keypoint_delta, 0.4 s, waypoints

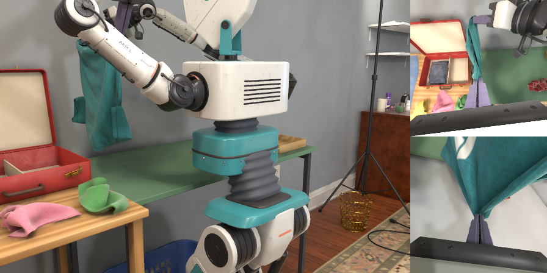R -441 -75 1370, -90 43 5, -29 -51 -81, 2. L -273 -80 1177, -33 87 36, 68 -5 73, 2. Base. Camera 421, 0 20 98, 100 0 0

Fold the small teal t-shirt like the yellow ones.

R498534502501504494503508501 L493535501509504494515505501 B500500500
